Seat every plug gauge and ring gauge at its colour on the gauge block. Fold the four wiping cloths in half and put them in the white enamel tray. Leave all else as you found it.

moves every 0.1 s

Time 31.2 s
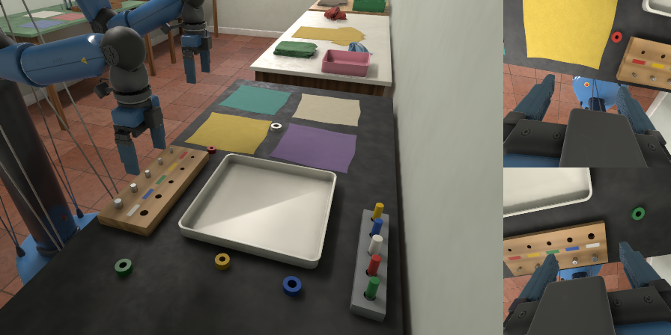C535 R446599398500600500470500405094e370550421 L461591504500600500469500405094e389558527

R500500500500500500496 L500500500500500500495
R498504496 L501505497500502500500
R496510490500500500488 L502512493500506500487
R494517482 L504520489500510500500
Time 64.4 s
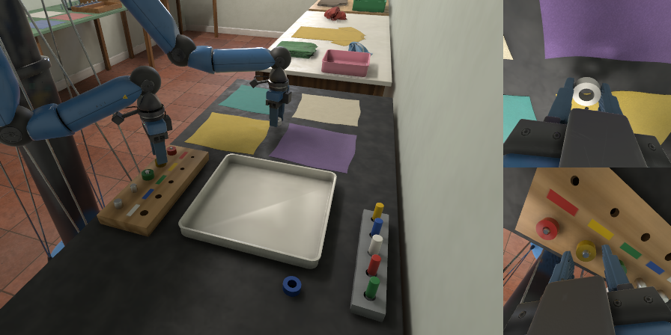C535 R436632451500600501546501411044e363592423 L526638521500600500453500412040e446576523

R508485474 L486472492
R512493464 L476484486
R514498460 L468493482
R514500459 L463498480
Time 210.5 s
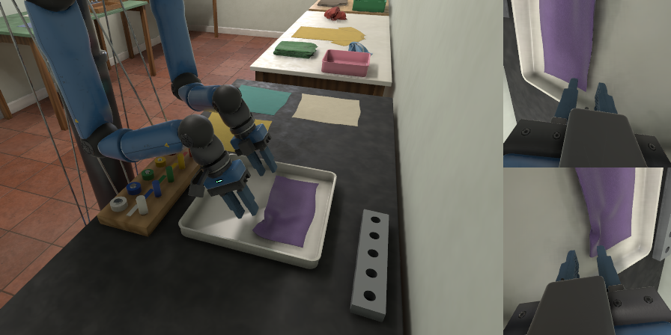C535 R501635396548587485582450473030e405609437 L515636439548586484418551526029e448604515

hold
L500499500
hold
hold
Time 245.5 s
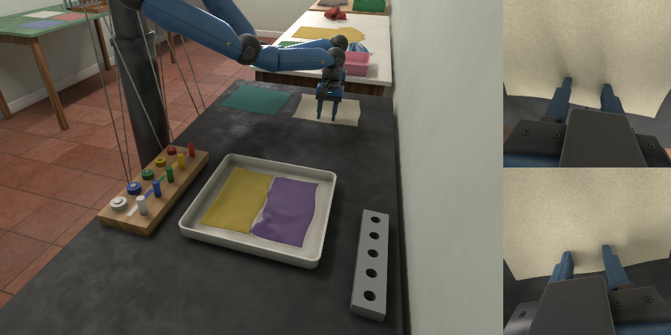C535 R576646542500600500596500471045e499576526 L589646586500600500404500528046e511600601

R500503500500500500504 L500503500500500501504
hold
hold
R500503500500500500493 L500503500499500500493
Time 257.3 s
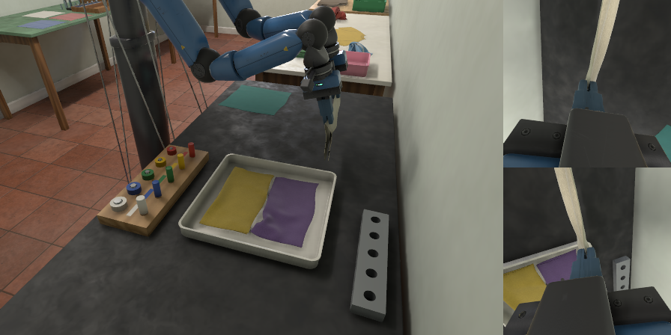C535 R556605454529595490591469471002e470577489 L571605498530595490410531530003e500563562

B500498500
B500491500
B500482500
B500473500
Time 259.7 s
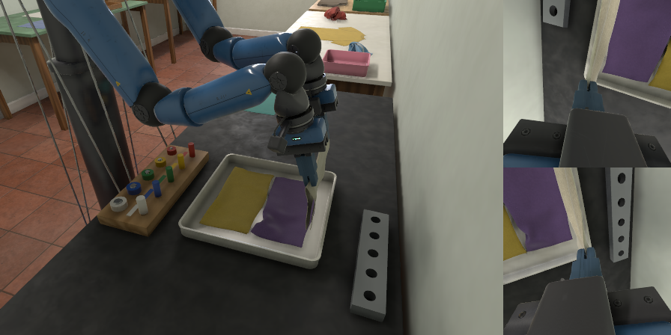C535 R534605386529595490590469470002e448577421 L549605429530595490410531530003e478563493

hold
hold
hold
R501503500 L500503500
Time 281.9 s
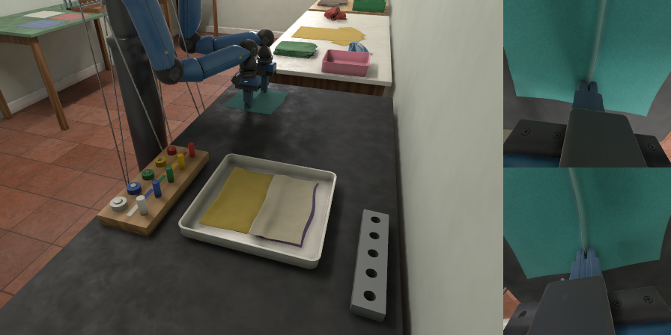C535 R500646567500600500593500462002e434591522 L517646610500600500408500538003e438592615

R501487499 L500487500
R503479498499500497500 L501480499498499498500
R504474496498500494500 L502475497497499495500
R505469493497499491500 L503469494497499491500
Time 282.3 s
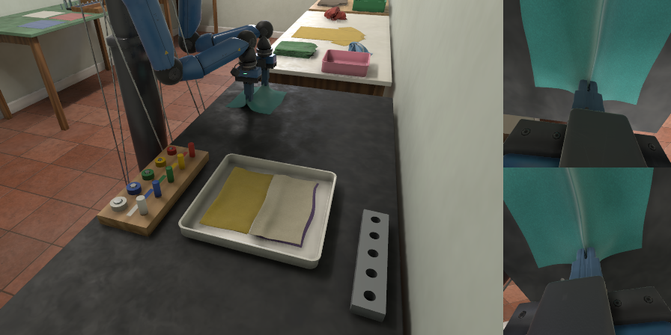C535 R501636566507600498593493463002e434592522 L518637609506600497407506537003e437592615

R508465491495499489500 L505464492496498489500
R510467490495498488500 L508465491495498488500
R512470490495498489500 L510470490495498488500
R514474489496499491500 L513474489496498491500
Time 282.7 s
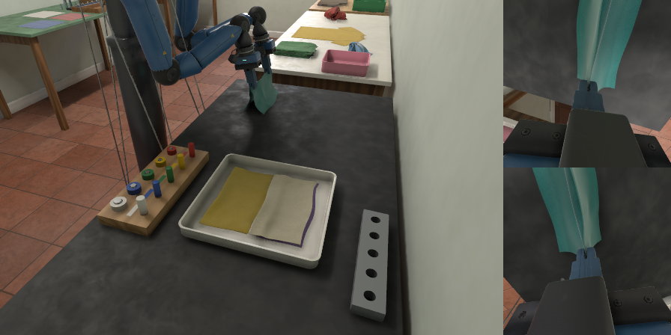C535 R506622562524597492591475466002e432592521 L522622605524597491409525533003e433592615

R517476488497499493500 L515476488497499493500
R520479486498498495500 L518478487498499495500
R522481485499498497500 L520481486499499497500
R523483485499499498500 L522482485499499498500
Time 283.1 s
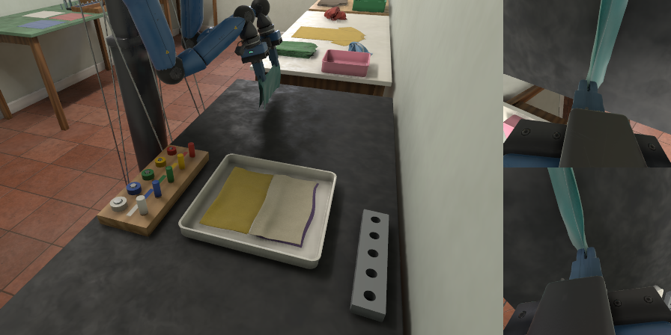C535 R514614556530595490590468469002e435591522 L529613600530595490410532531003e440593615

R523484485499499498500 L522483484499499498500
R522485483499499498500 L521485482499499498500
R520486481499499498500 L518487481499499498500
R517489478 L515490478
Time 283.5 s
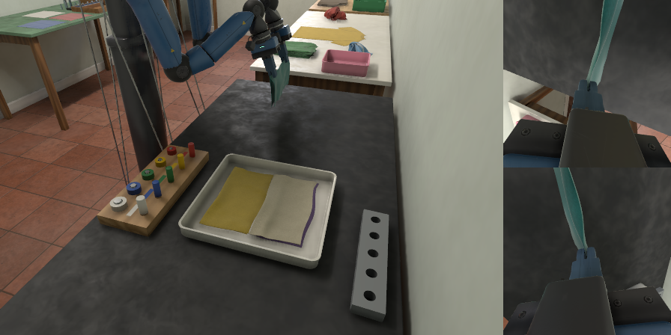C535 R524606548533594490589466471002e442590523 L539606591533594489411535529003e452593614

R513492476499500499500 L512493475
R510496473 L510496472
R508498470 L508497470
R507499468 L506498469
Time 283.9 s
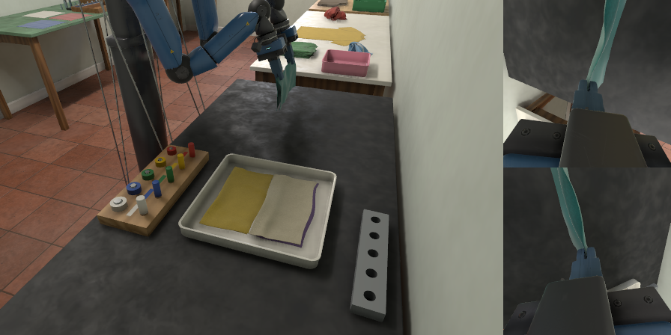C535 R529605535533594489589465471002e444589520 L543605578533594489411535529003e461593610

R506499468500500500500 L505500469
R506499469 L506500469
R506499469 L506499469
R506500469 L506499469500500501500
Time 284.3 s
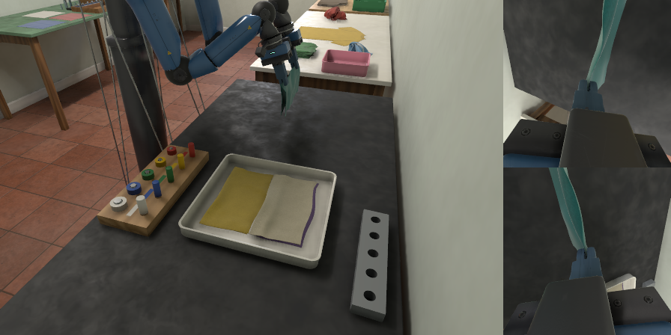C535 R532605521533594489589465471002e444590516 L546605564533594489411535529003e467592605

R506500468500500500500 L506499469
R505499468 L505499469
R504499468 L504499468
R502500469500500501500 L502499469
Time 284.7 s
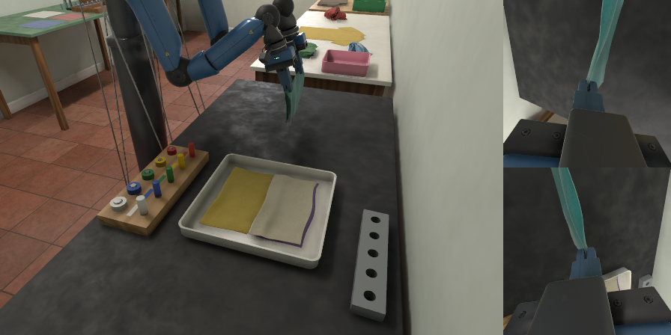C535 R534605507533594490589466471002e445589512 L548604550532594489411534529003e473589598

R500500469 L499500469
R497499469 L496500469500500501500
R494499469 L494500470
R492500469500501501500 L492500470
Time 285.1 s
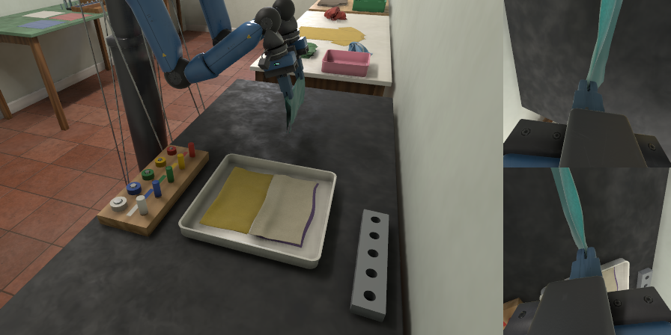C535 R532605493532594490590467471002e445589508 L547605536531594490410533529003e476587591

R491500469 L491499469500500501500
R491500469 L491500469
R491500469500500501500 L491500470
R491500469 L491500470
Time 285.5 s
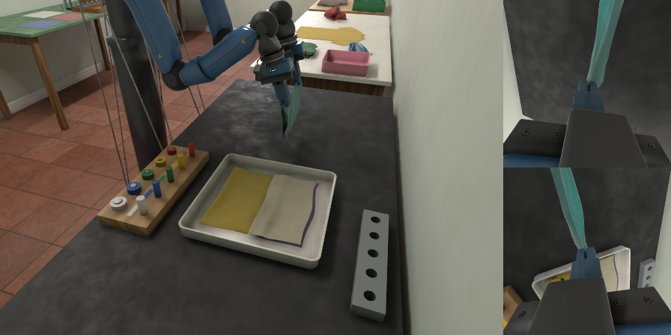C535 R529605479530595491590468470002e444589504 L543605523530595490410532529003e478584584

R492500470 L492500470500500501500
R492500472500500501500 L492499472
R493500475 L492499475
R494500480 L494500481
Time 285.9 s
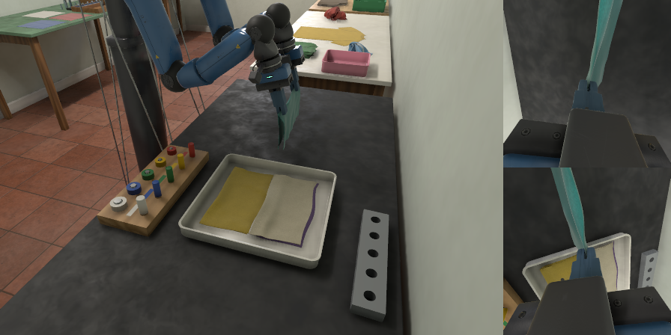C535 R525605467529595491590469470002e445589500 L539605511530595490410531529003e479581577

R496500487 L496500487
R498499494 L498500493
R499499498
hold
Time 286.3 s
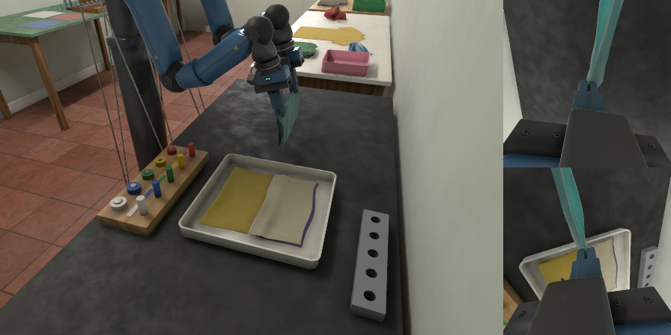C535 R525605464529595491590469470002e445589499 L539605508530595490410531529003e479579574

L500499501500500501500
hold
hold
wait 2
R500500501
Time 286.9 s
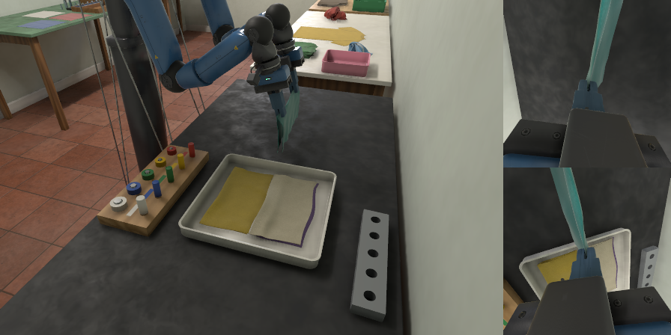C535 R525605464529595491590469470002e444589499 L539605508529595490409530529003e479579574

L500500501
R500500501
hold
hold
hold
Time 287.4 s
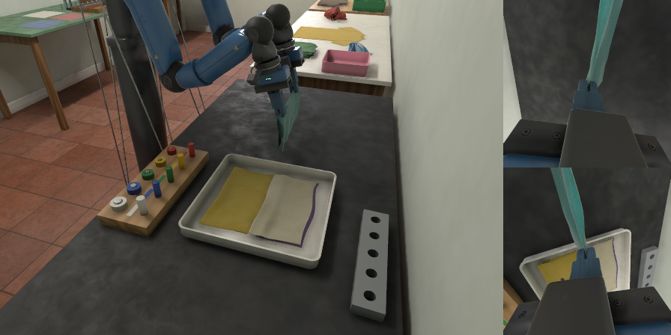C535 R525605465529595491590469470002e444589499 L539605508529595490409530529003e479579574

B500498500
B500492500
B500483500
B500474501
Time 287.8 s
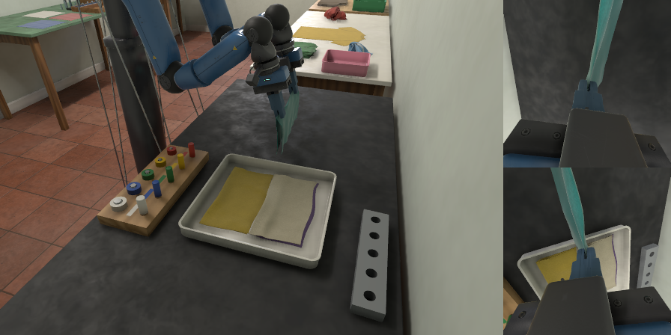C535 R523605461529595490590469471002e443589496 L538605505529595490409530529003e478579571

B500466501
B500459500
B500454501
B500450501
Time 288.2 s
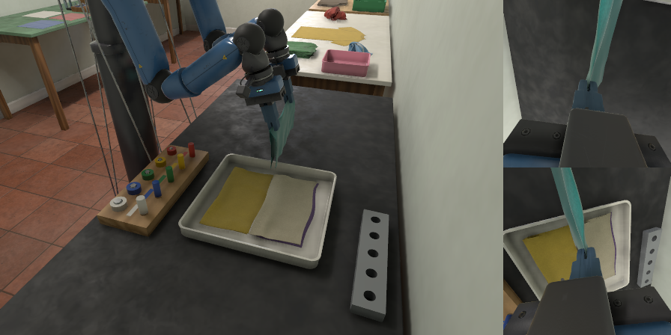C535 R518605442529595491591469471002e438589479 L532605486529595490409530529003e473579554

B500447501
B500445501
B500445501
B500447501
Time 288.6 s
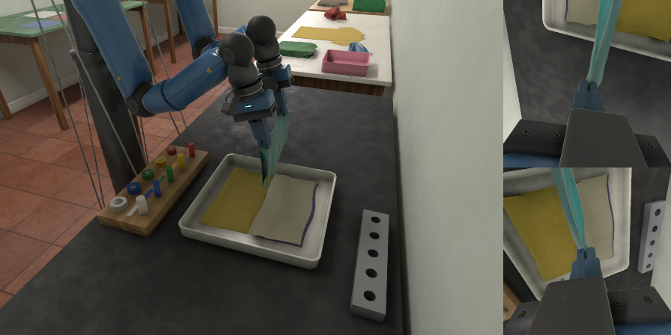C535 R511605419529595491591469471002e431589456 L525605463529595491409530529003e466579532

B500450501
B500454501
B500461501
B500468500
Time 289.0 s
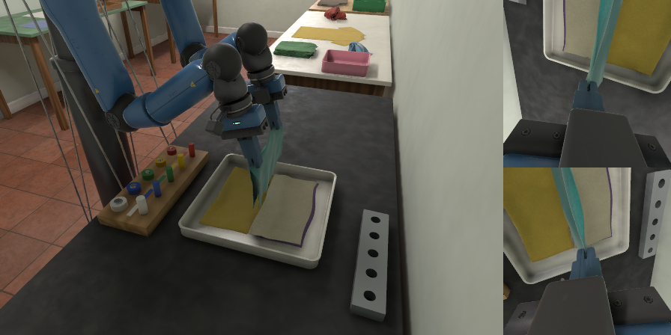C535 R506605401529595491591469471002e426589437 L519605445529595491409530528003e460579512

B500475500
B500484500
B500493500
hold
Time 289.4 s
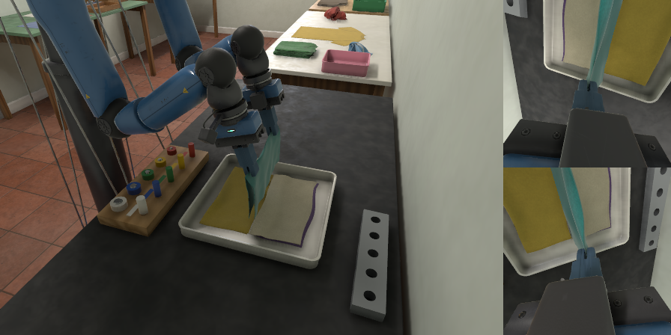C535 R504605395529595491591469471002e423589429 L517605439529595491409530529003e457579505

hold
hold
hold
hold
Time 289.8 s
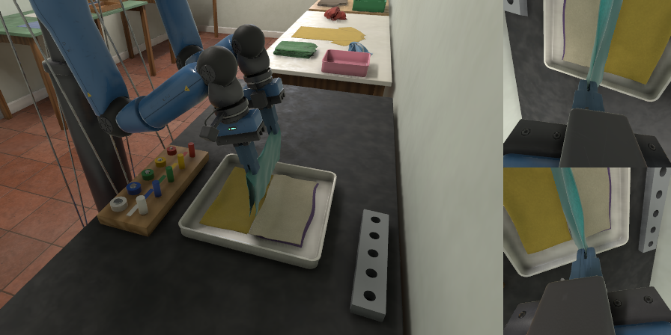C535 R504605396529595491591469471002e424589430 L518605440529595490409530528003e457579505

hold
hold
hold
R500503501 L500503501
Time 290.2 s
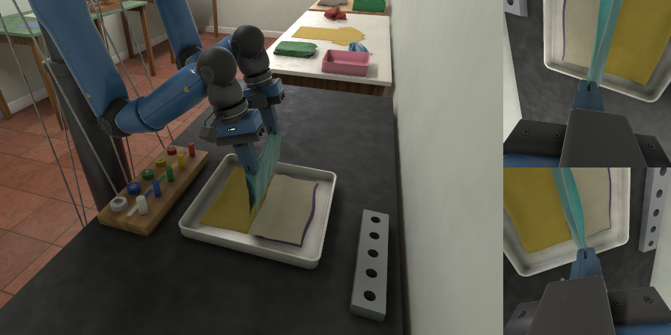C535 R504605396529595491591469471002e423589429 L518605439529595490409530528003e457579505

R499507500 L500507500
R498511499 L499511499
R498513499 L499513499500501499500
R497514500 L498514500
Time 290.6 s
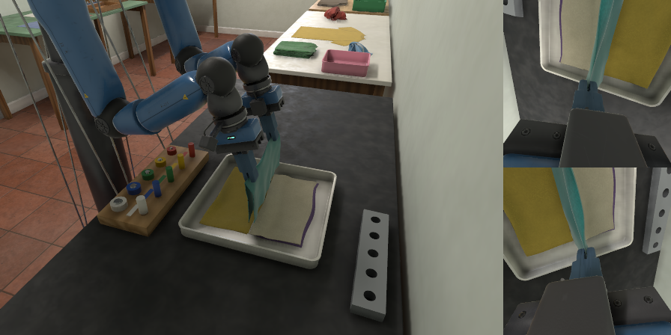C535 R503610395529595491591469471002e421590430 L517610439529595490409531529003e456580506

R496513501499501500500 L496514502
R494512502499501499500 L494513502
R492512503 L493512502500500499500
R491511503 L492511503
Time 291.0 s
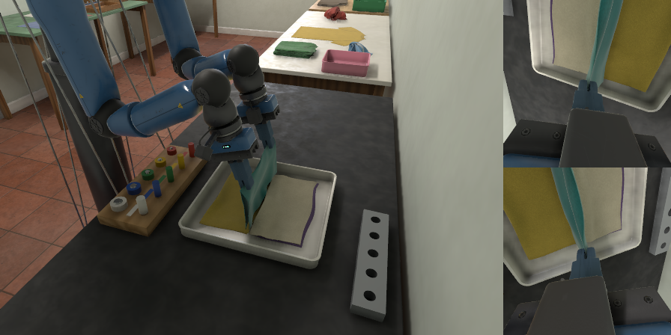C535 R501616396530595490590468471002e416591433 L515616440530595490410532529003e454582508

R491510503500500499500 L491510503499500499500
R491510503499500498500 L490510503499500498500
R490511503499500498500 L490511504499500497500
R490510503499500497500 L490511504
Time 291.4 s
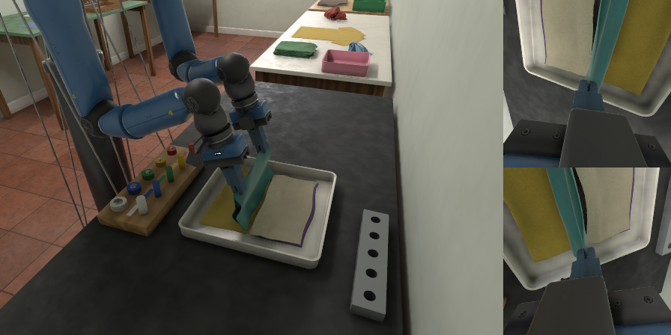C535 R496621398533594489589466471002e410592435 L511621441533594489411535529003e450585512

R491510503499500497500 L491510503499500498500
R491511503499500497500 L491510503499500497500
R491511503499500497500 L491510503499500497500
R490510503499500497500 L491511503499500497500
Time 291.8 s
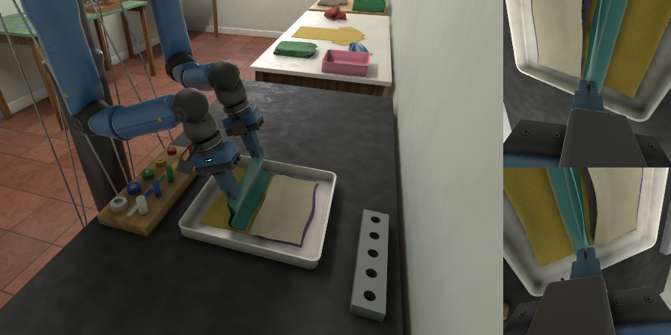C535 R492626399537592488588461471002e402593439 L507626443537592488412539528003e446588517

R490510503499500498500 L491511503
R491511503499500499500 L490511503500500498500
R491511503500500499500 L491510503
R491511503500500499500 L491511504
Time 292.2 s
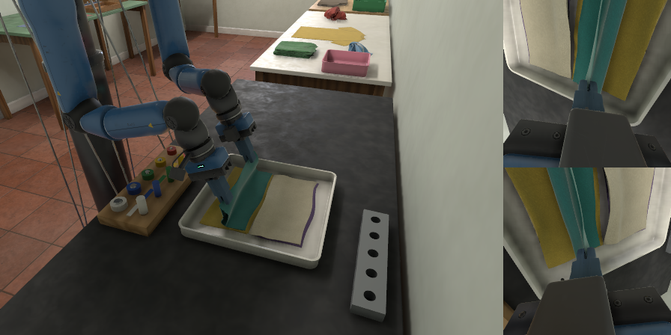C535 R488631400539591487587459472002e396593442 L503631444539591488413541528003e442589520

R491511503 L491511503499500499500
R490511504 L490512503
R490511504500500499500 L491511503
R490511503 L491511504
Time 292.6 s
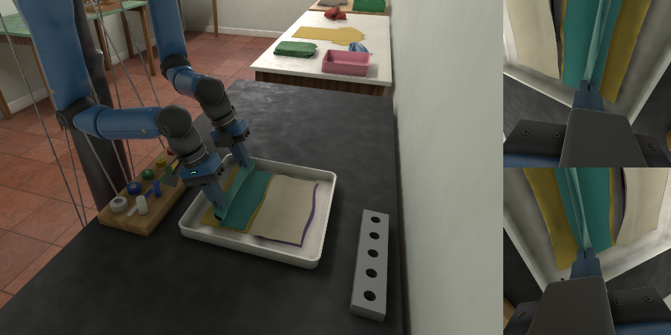C535 R485635402539591487586458472002e391593445 L499635445540591487414542528003e440590524

R490511503 L490511504
R490510503 L489510503
R490509504 L489510503
R490507504499500499500 L490508504500500499500
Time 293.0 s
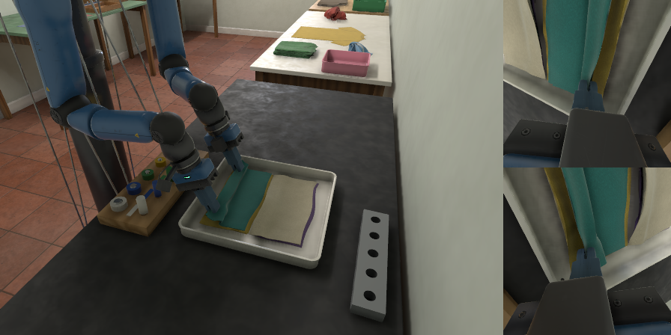C535 R480640403540591487586458472002e386592447 L494640447540591487414542528003e437591527

R490506503 L491505503
R492504502500500500500 L492504502500500500500
R495503502 L494503502
R497502501
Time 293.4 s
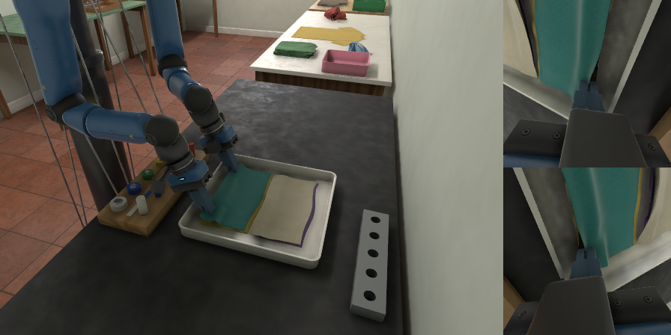C535 R476642404540591487586458472002e382592449 L491642448540591487414542528003e436592529

hold
L500500500
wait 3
R500499500500500500517 L500500500500500500517
hold
R500500500
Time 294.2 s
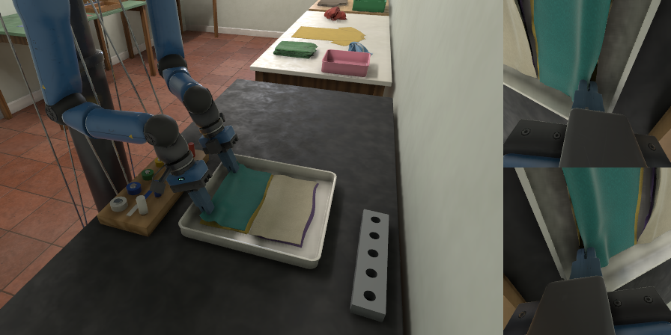C535 R476642404540591487586458472002e382592449 L491642448540591487414542528010e436592529

hold
hold
hold
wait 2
R499497501 L499497501
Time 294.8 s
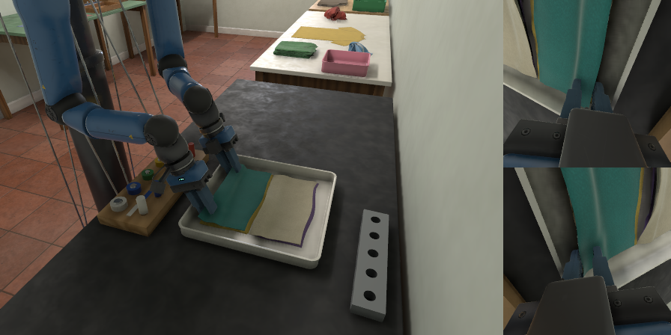C535 R476642404540591487586458472019e382592449 L491642448540591487414542528020e436592529

R497495501500500500505 L497494501500500500504
R496493501 L496492501
R495491502500500500506 L495491502500500500506
R495489502 L495490502
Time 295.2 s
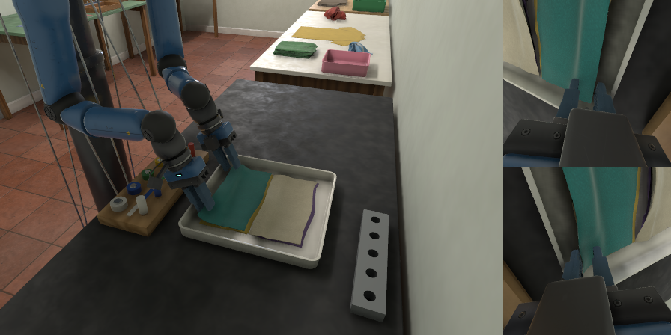C535 R475639405540591487586458472019e381591450 L489639448540591487414542528026e435592530

R495489502500500500508 L495489502
R495490502 L495489502
R495490501 L495490502500500500504
R496490501 L496491501
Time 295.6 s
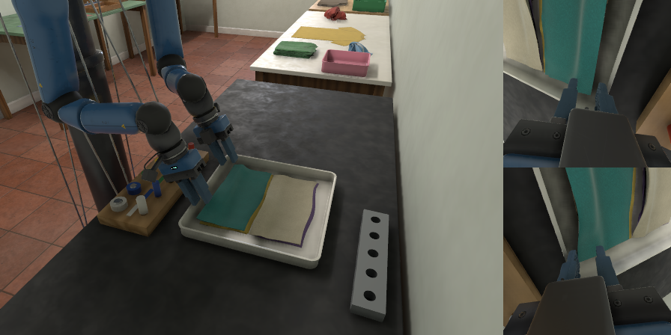C535 R473634405540591487586458472027e379591451 L487634449540591487414542528030e434592531

R496491501 L496491501
R497494501 L497493501
R498495501500500500503 L498495501
L499497500
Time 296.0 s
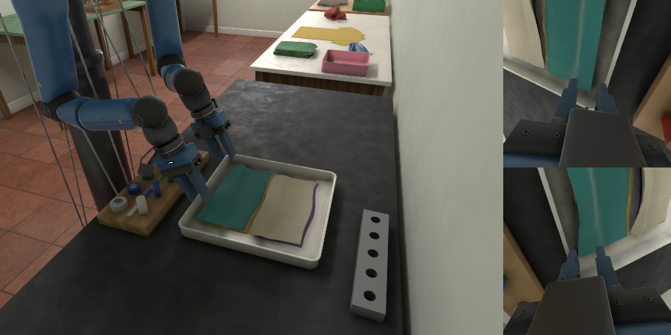C535 R471631406540591487586458472027e378591452 L486631450540591487414542528030e434592531

hold
hold
hold
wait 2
R500494500500500500504 L501491500500500500508
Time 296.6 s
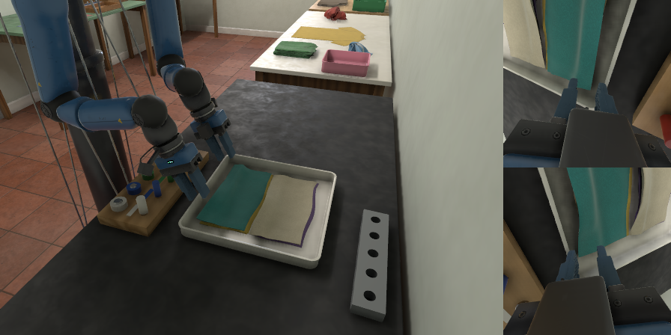C535 R471631406540591487586458472030e378591452 L485631450540591487414542528030e434592531

R501488499500500500512 L502482500500500500521
R502483499 L504475501
R502480500500500500517 L506471505500500500525
R503479500 L510473513500500498500
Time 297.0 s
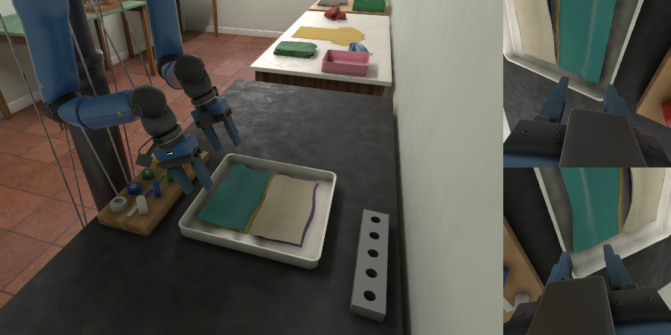C535 R472625406540591487586457472049e380591451 L487622450540591487414542528055e435592529

R505479500500500500511 L514477520499500496508
R507479501499500498500 L517480525499500495500
R509478501498500495510 L518482527499500495509
R510478502498500494500 L518483528498500496500
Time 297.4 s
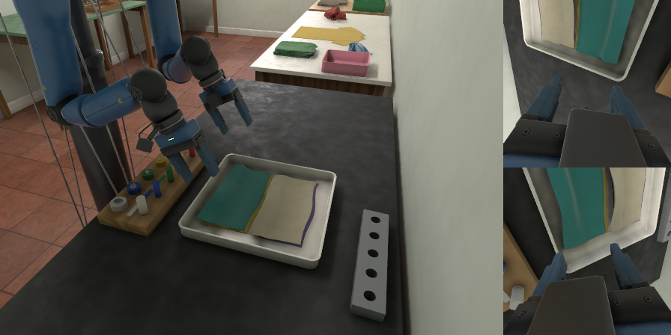C535 R475615406544589485584454473071e383592449 L494611461546588485417548527076e434593535

R511479502499500495510 L518484528498500495508
R512479502499500495500 L518484528499499495500
R512479502498500494509 L518483527499499496507
R511481501498500495500 L517484525499500496500
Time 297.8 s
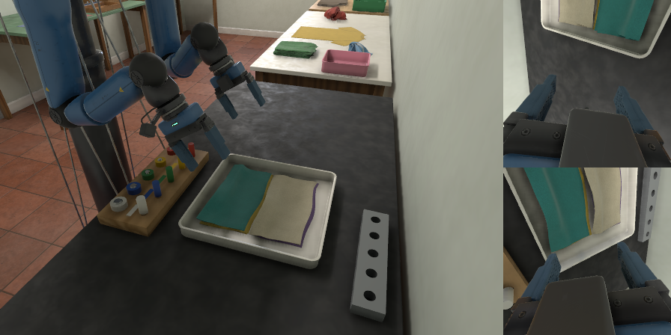C535 R480605407551584483580446474090e386592447 L502604473551584483420554526091e432593541

R509484501499500496504 L515487523499500496503
R507487501499500496500 L511490518500500496500
R505490501499499497500 L508492512
R503495500 L504496506500499499500
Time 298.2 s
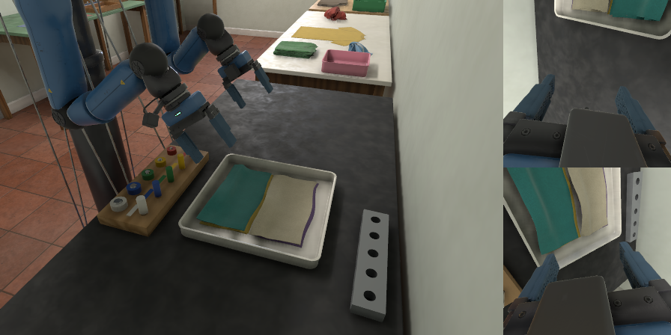C535 R483600407555581482577442475094e388593445 L507599481555581482423558525094e430593543

hold
R500500500
hold
hold
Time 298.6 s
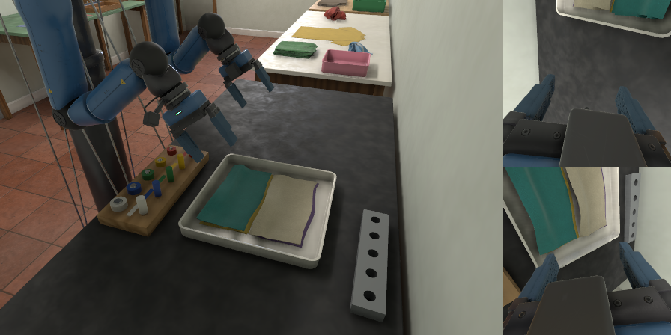C535 R483599407556581482577441475094e388593445 L508599482556581482423559525094e430593543

hold
hold
hold
hold
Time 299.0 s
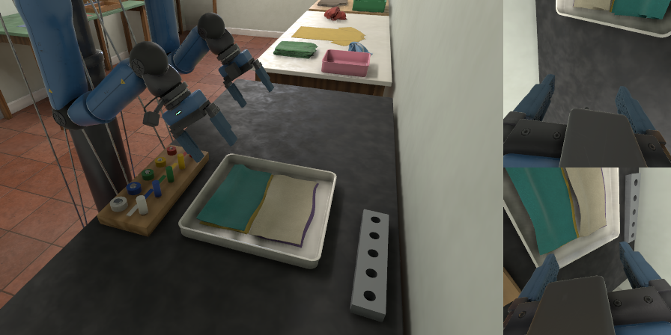C535 R483599407556581482577441476094e388593445 L508599482556581482423559525094e430593543

hold
hold
hold
hold
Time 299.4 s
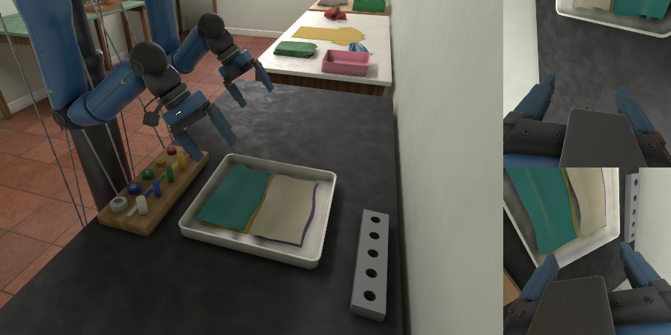C535 R483599407556581482577441476094e388593445 L508599482556581482423559525094e430593543

done
